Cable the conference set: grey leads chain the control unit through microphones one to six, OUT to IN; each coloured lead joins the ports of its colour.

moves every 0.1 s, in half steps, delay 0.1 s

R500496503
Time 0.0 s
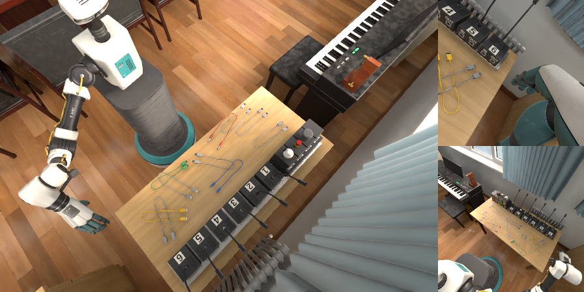C569 R383715264500600500576500435096t515488623i521606624m504606625r487607622l472604602e331716332

E493509
E478528
E462546
E459550
E470536
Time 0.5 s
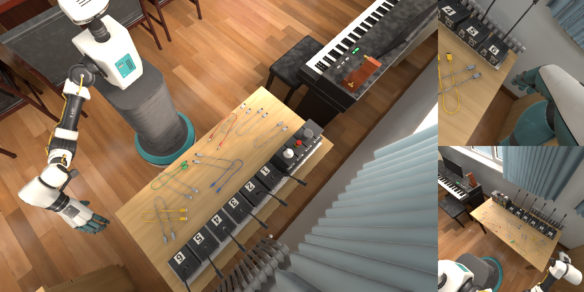C569 R383715264500600500576500435096t515488623i521606624m504606625r487607622l472604602e331716332

hold
hold
hold
hold
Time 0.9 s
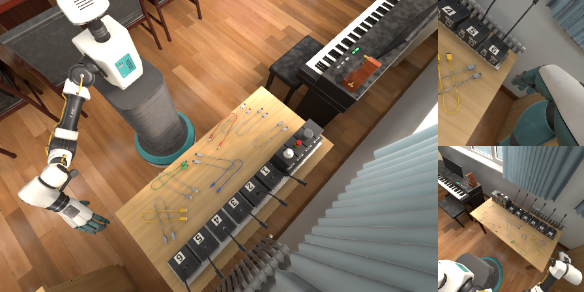C569 R383715264500600500576500436096t515488623i521606624m504606625r487607622l472604602e331716332

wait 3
Ri499500500m500490500r500497501
Ri497500500m500466493r500476499l501488505
Ri495500500m501446471r501442481l505457504
Ri495500500m502453457r502442455l507438480
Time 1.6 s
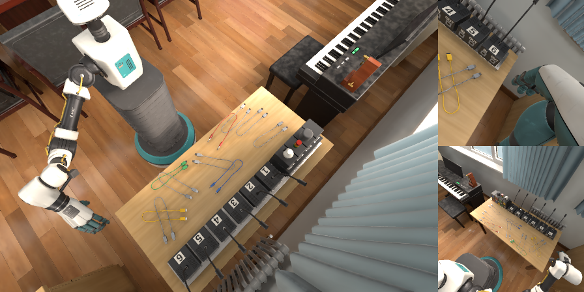C569 R383715264500600500576500436090t515488623i519606624m504580621r487588622l473595606e331716332

Rm501476463r503466451l505453456
Rm501493482r501491470l502481459
Rm501498493l500499478
Rm500500495r500500498l501500495
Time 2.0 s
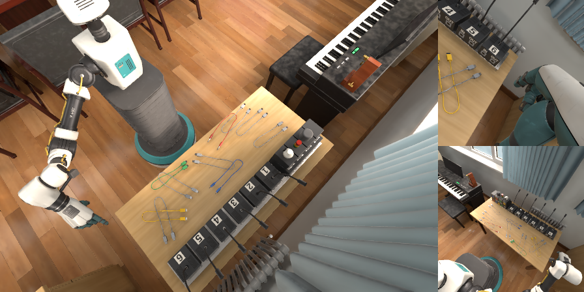C569 R382715264500600500576500435072t515488623i515605624m506544579r490540571l478538565e331716332

Rm500500496r500500498l501500498
R502498504l501500498
R513506503500502497500r500500498
R530520502502506494500r500500498
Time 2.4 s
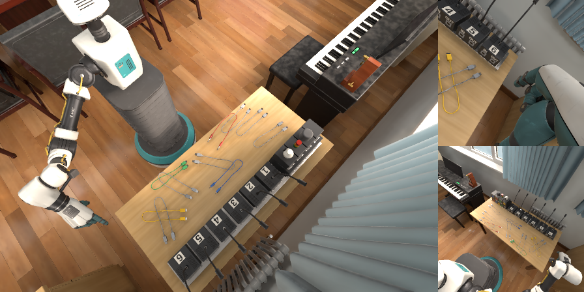C569 R383715264500600500576500435072t515488623i515605624m506544574r490539569l479538561e331716332

R552538501505512488500l500501499
R575556502509516481500
R593572507510522477500r500501499
R609586513514524472500
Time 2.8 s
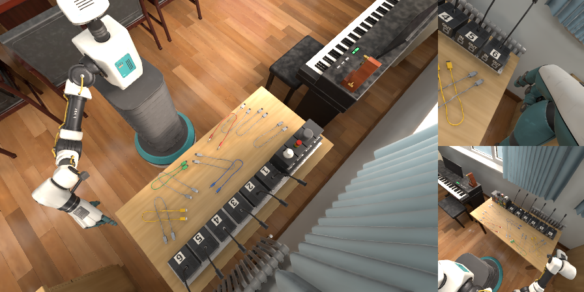C569 R394723264509600504571497430072t515488623i515605624m506543574r490539567l479539559e337724333

R618594521515528468500
R622600531518530465500
R622602543519530463500
R617596552522530463500
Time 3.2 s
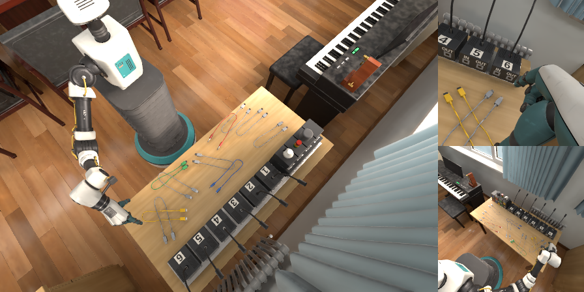C569 R417742268531595511555492417072t515488623i515605624m506543574r490540567l479539559e349740342

R609590558522528463500
R599580560523528465500
R583568560521524468500
R569554555519520472500
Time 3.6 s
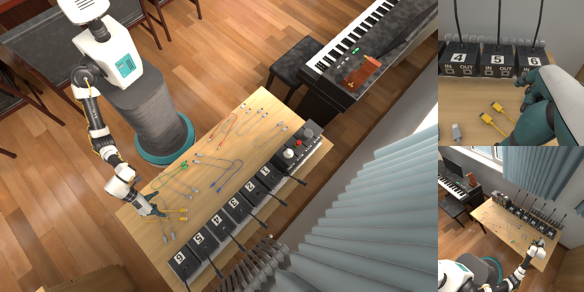C569 R438759279554582517537495407072t515488623i515605624m506543574r490540567l479539559e358753355

R553542549516516476500
R539530537513514482500
R524516524508508488500
R512506513
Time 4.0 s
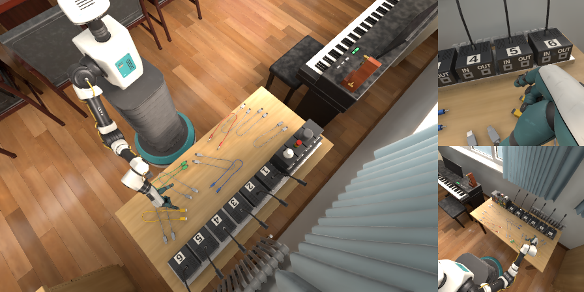C569 R448767287567572518527500404072t515488623i515605624m506543574r490540567l479539559e362759363

hold
hold
hold
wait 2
R499492504
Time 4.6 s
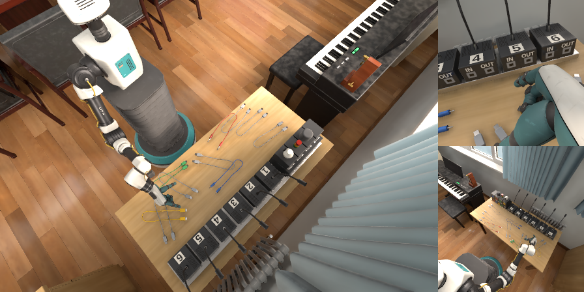C569 R449767288568571519526500403072t515488623i515605624m506543574r490540567l479539559e362759364

hold
R499492504
hold
hold
Rt500503501i500494502
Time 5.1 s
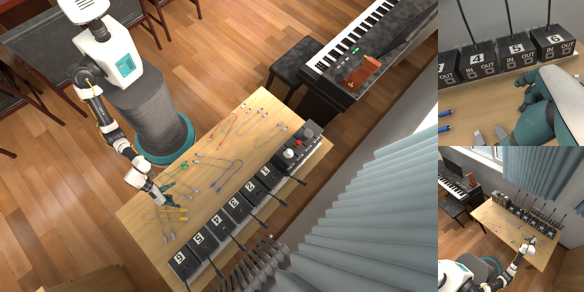C569 R449767289568571519526500404072t515488623i515605624m506543574r490540567l479539559e362759364

Rt500512502i500483502
Rt500511501
Rt500512500i500490500
Rt500509499i500491499
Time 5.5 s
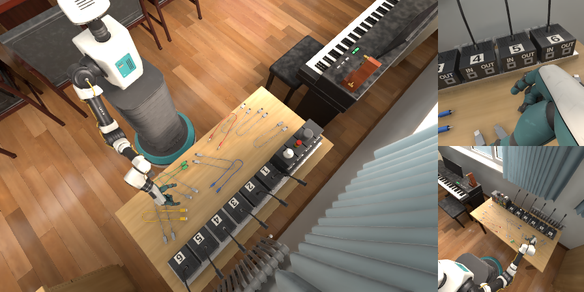C569 R449767288568571519526500404050t515501625i515588626m506543574r490540567l479539559e362759364

Rt500511500i500490500
Rt500513500i500489500
Rt500512500i500488500
Rt500510500i500494500
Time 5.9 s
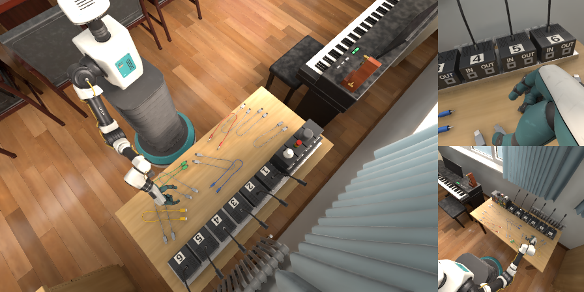C569 R449767288568571519526500404029t515515624i515575626m506543574r490540567l479539559e362759364

Rt500509500i500494500
Rt500505499i501490498m500500499r500500499
Rt500501500i500497500m500501500
Rt501508498i501491498m500500499
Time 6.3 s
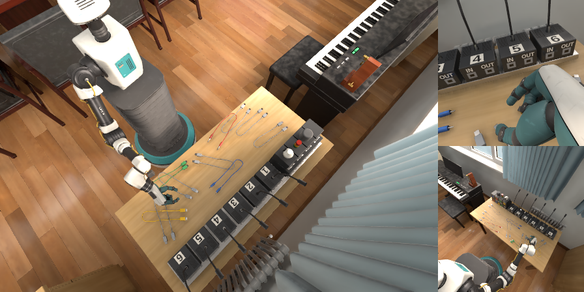C569 R449767288568571519526500404017t515523624i516566625m506544574r490540566l479539559e362759364

Rt502522494i503480493m500500497r500500497l500500498
Rt499500501i499503501m500500501r500500501l500500501
Ri498512503r500500501l500500501
Rt499489503m500500502
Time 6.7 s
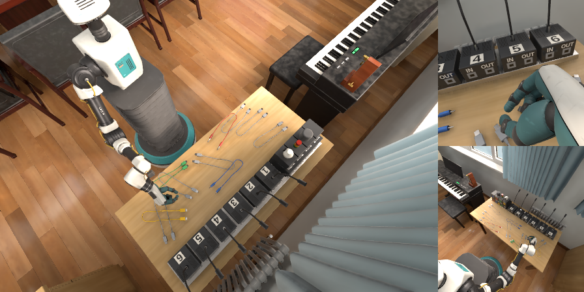C569 R449767288568571519526500404010t515529624i516564625m506544574r490540566l479539560e362759364

hold
hold
B500501500
B502505502
B505513504
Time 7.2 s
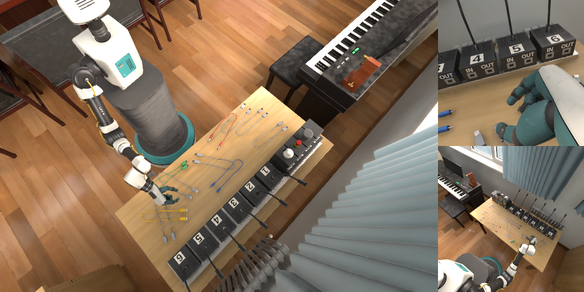C569 R449767289568571519526500404016t515525625i515569626m506544574r490540566l478539560e363759364

B509521506
B512529508
B515536510
B517543512
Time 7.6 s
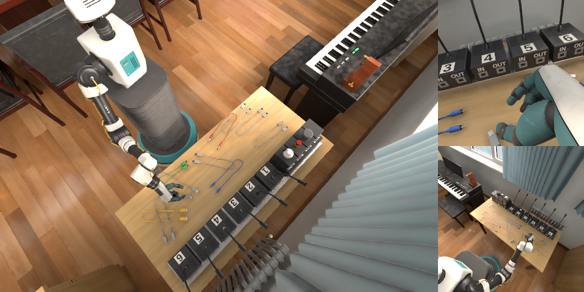C569 R461767295568571520528500404016t515525625i515569626m506544574r490540566l478539560e375759370

B519548513
B521553515
B523558516
B525563518
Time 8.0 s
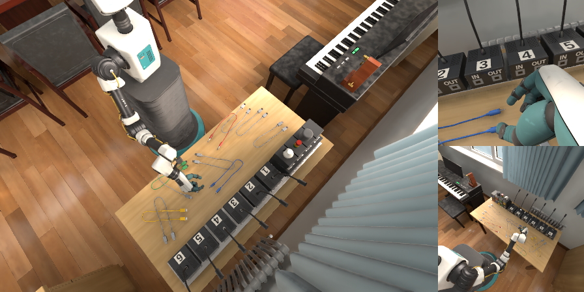C569 R486767309567571523532500405016t515525625i515569626m506544574r490540566l478539560e399759381

B526566519
B527568519
B528570520
B528570520
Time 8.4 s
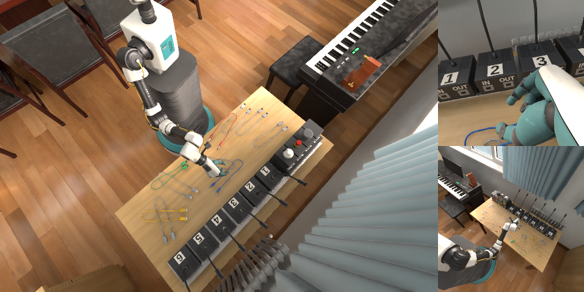C569 R519767329566571526537500407016t515525625i515569626m506544574r490540566l478539560e429759397

B527569520
B527569519
B526566518
B525562517
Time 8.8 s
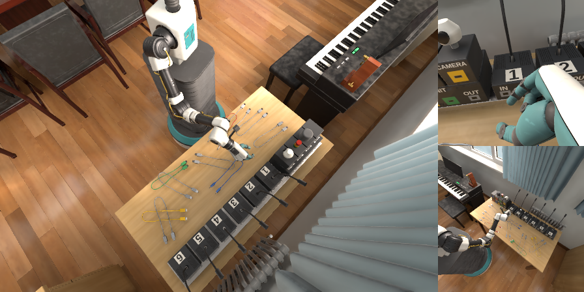C569 R553767353564571530542500409016t515525625i515569626m506544574r490540566l478539560e457759414

B523558516
B521553515
B519548514
B517542512
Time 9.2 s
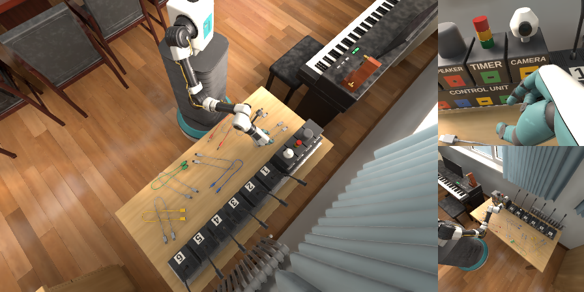C569 R579767373563571533546500411016t515525625i515569626m506544574r490540566l478539560e480759429

B514535510
B511528508
B508520506
B505512503
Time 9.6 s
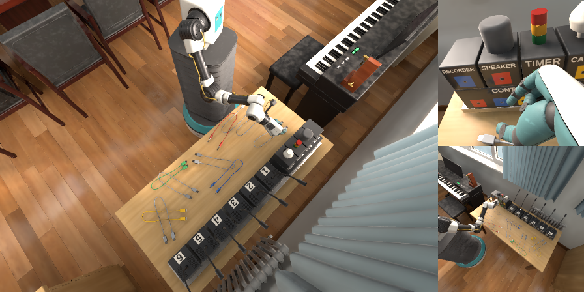C569 R594767386562571534549500413016t515525625i515569626m506544574r490540566l478539560e492759438

hold
hold
hold
hold
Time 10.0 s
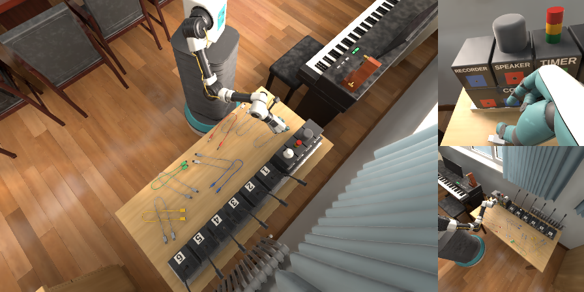C569 R596767387562571535549500413016t515525625i515569626m506544574r490540566l478539560e493759439

hold
hold
hold
hold
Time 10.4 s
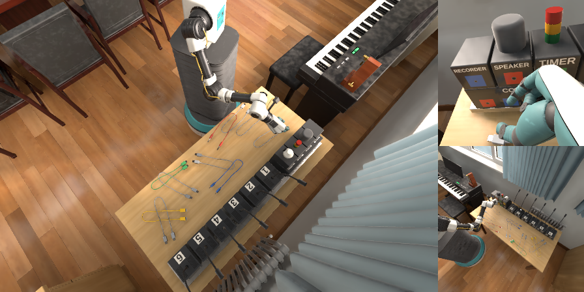C569 R596767387562571535549500413016t515525625i515569626m506544574r490540566l478539560e493759439

hold
R498514504
R496534505
R492564510
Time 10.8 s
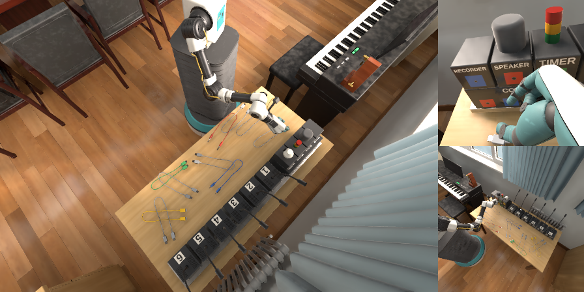C569 R596768387562571535549500413016t515525625i515569626m506544574r490540566l478539560e493760440

R490578510
R490572510
R493548507
R496520505
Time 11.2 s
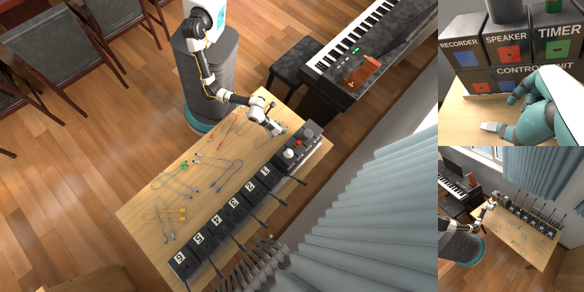C569 R594782389562571535549500413016t515525625i515569626m506544574r490540566l478539560e490763443

hold
R499498503
hold
hold
R509504506497498499500
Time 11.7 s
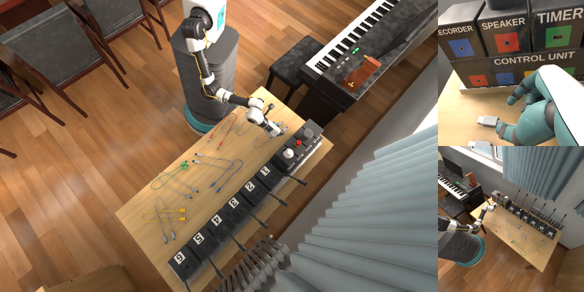C569 R594784389562571535549500413016t515525625i515569626m506544574r490540566l478539560e490763444

R519514514497494499500
R534528521500488500500
R538536523500486500500
R534540518500488500500
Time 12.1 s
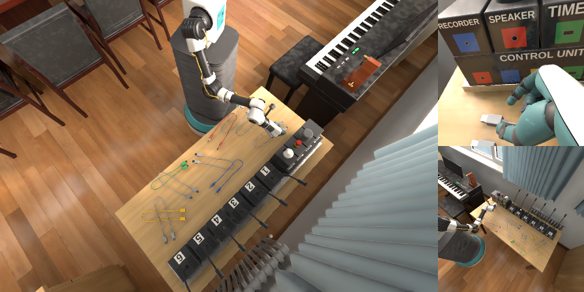C569 R598788391560571538553500415016t515525625i515569626m506544574r490540566l478539560e495762445

R523538513498492501500
R512528506
R502516503499498498500
R499506503
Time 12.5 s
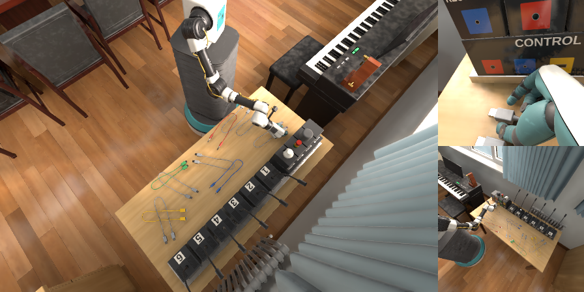C569 R603795393558571540558500418016t515525625i515569626m506544574r490540566l478539560e498761446

hold
hold
Rt499506500i500495500
hold
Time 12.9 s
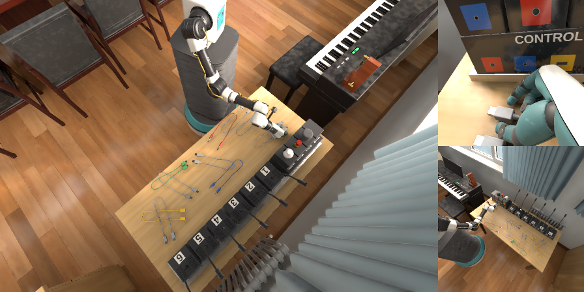C569 R603796393558571540558499418015t516526625i515568626m506544574r490540566l478539560e498761446

Rt499506500i500494500
Rt498505500i500494500
Rt498505500i500494500
Rt499506500i501493500
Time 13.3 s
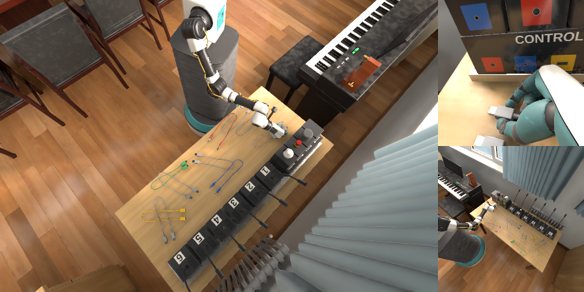C569 R603796393558571540558499418007t516531625i515562626m506543574r490540566l478539560e498761446

Rt499507498i501493498
Rt500517494i503484494m500500497r500500497l500500498
Rt501526489i504476489l501500497
Rt501527489i504476489m500500497r500500497
